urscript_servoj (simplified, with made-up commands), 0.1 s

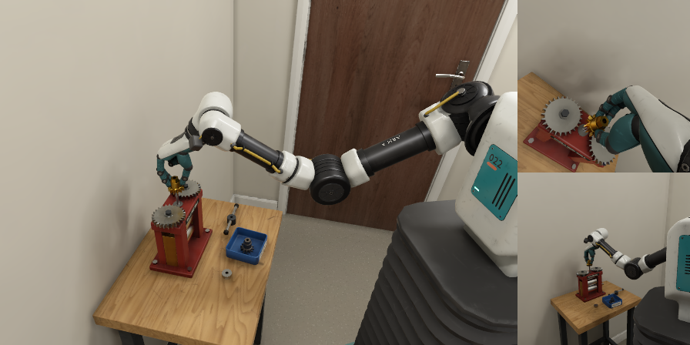R joints 50 9 75 -1 -87 11, 652 -331 252, 0 0 -100, 96 -28 0, 13, tips 13 32 123, 24 63 126, 6 59 124, -10 43 56, -22 42 51. Torso joints 344. Base. Camera 580 413 789, -15 -81 -57, -99 16 4
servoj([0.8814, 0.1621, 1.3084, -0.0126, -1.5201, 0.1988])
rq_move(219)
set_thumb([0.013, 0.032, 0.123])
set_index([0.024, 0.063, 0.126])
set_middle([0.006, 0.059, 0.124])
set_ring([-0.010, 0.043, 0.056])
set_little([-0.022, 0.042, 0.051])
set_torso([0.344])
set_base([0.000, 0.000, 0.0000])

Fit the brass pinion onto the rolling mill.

servoj([0.8757, 0.1563, 1.2984, -0.0277, -1.5121, 0.2049])
rq_move(255)
set_thumb([0.015, 0.048, 0.118])
set_index([0.022, 0.051, 0.122])
set_middle([0.005, 0.053, 0.120])
